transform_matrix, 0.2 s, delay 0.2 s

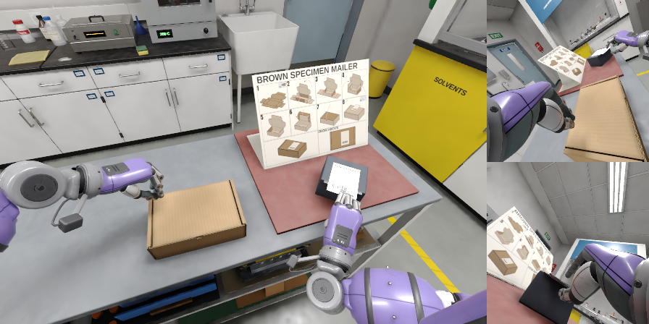R 375 -356 87, 68 -63 -37, 28 -25 93, 14, tips 15 27 124, 15 67 125, 6 44 74, -10 41 67. L 500 84 134, 12 -23 -97, -45 85 -26, 0, tips 15 -41 125, 21 -51 126, 4 -50 125, -12 -51 122. Base. Head -17 46. Camera 144 -24 560, 67 -21 -72, -30 -96 0
right matrix: 0.677 0.276 0.682 0.375 0.736 -0.253 -0.628 -0.356 0.000 0.927 -0.375 0.087; gripper: 0.014; thumb: 0.015 0.027 0.124; index: 0.015 0.067 0.125; middle: 0.006 0.044 0.074; ring: -0.010 0.041 0.067
left matrix: -0.884 -0.452 0.120 0.500 -0.468 0.853 -0.232 0.084 0.003 -0.261 -0.965 0.134; gripper: 0.000; thumb: 0.015 -0.041 0.125; index: 0.021 -0.051 0.126; middle: 0.004 -0.050 0.125; ring: -0.012 -0.051 0.122
base: 0.000 0.000 0.000
head: -0.301 0.800

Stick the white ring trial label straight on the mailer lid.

right matrix: 0.676 0.276 0.683 0.396 0.737 -0.254 -0.627 -0.375 0.000 0.927 -0.375 0.088; thumb: 0.015 0.026 0.124; index: 0.015 0.068 0.125
left matrix: -0.884 -0.452 0.120 0.499 -0.468 0.853 -0.232 0.084 0.003 -0.261 -0.965 0.134; thumb: 0.015 -0.044 0.124; index: 0.021 -0.048 0.125; middle: 0.004 -0.049 0.124
head: -0.300 0.800
